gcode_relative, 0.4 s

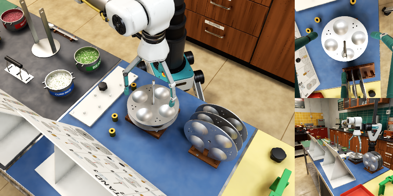R 643 -304 151, 0 0 -100, 7 100 0, 147, tips 0 -79 200, 70 40 200, -69 40 200. Base. Camera 1222 -485 879, -59 17 -79, 28 96 0

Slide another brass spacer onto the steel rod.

G91 G1 X-9.9 Y-60.9 Z7.0 A0.2 B-0.1 C-2.7 S112.0
M100 (thumb) 0.0 16.7 0.0
M100 (index) -11.9 -6.9 -0.1
M100 (middle) 12.1 -7.9 -0.1
